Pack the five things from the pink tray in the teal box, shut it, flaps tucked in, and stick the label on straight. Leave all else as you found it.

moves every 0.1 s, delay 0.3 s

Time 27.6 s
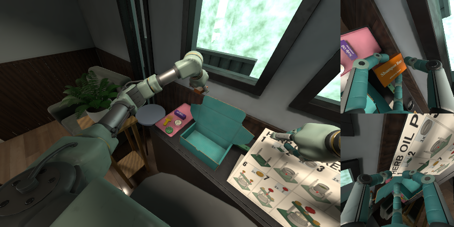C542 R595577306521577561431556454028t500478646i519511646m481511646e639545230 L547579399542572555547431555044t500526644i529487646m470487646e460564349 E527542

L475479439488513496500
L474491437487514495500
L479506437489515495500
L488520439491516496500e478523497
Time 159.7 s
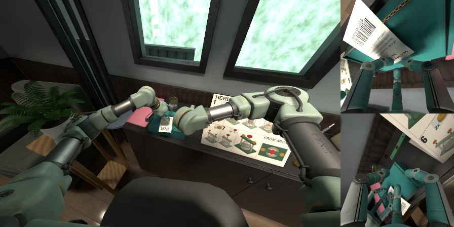C543 R528606358523566572480575437040t500472646i524514646m476514647e584550315 L497624378541585532414526543019t500519645i515491645m486492645e414585318 E506543

L504488500
L509482498
L519487495i502500501
L522500492
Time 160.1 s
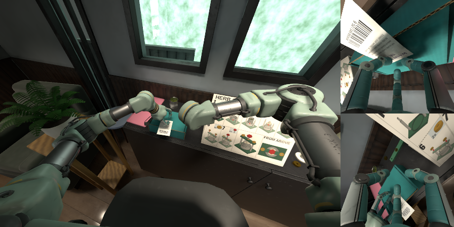C543 R532602358522568570480573435040t500472646i524514646m476514647e588548314 L496627375542585532414526543025t500519646i518489646m482490646e414588317 E506543

L515513493
L504517497
L499511499i499500500
R499499499 L498500501
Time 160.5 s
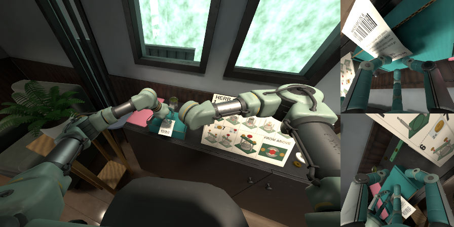C543 R532603358522568570480573435040t500472646i524514646m476514647e587548314 L500624374542585532414526543027t500521647i520489647m482490646e416586318 E506543

L500489504
L504482513i500502501
L510486529
L513499533i500501500
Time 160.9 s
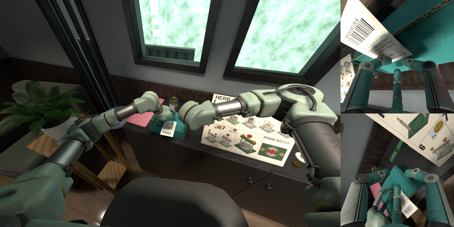C543 R532602358522568570480573435040t500472646i524514646m476514647e587548314 L501627374542585532414526543026t500520646i518488647m482490646e417588319 E506543

L509512521
L503517505i500501499
L499511497
L498500496
